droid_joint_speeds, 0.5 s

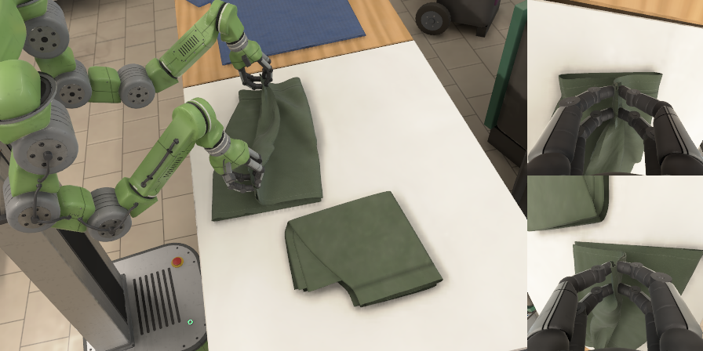R joints -8 -32 62 100 121 139 -41, 456 -171 93, 37 -5 -93, -92 12 -37, 0, tips 18 -7 144, 18 8 143, -18 9 144, -18 -7 143. L joints 5 -1 53 68 139 127 -56, 592 227 63, 31 -4 -95, 94 -11 31, 1, tips 19 9 145, 18 -8 143, -18 -8 143, -18 9 144. Torso joints 663. Base. Camera 365 -1012 1064, 9 65 -75, 95 -28 -13

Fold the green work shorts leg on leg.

[-0.03, -0.11, -0.10, 0.10, 0.04, -0.04, 0.07, 1.00, 0.000, 0.000, 0.000, 0.000, 0.000, 0.000, 0.000, 0.000, 0.000, 0.000, 0.000, 0.000, 0.01, -0.05, -0.01, 0.03, 0.01, -0.01, 0.00, 1.00, 0.000, 0.000, 0.000, 0.000, 0.000, 0.000, 0.000, 0.000, 0.000, 0.000, 0.000, 0.000, 0.000, 0.000, 0.000, 0.000]
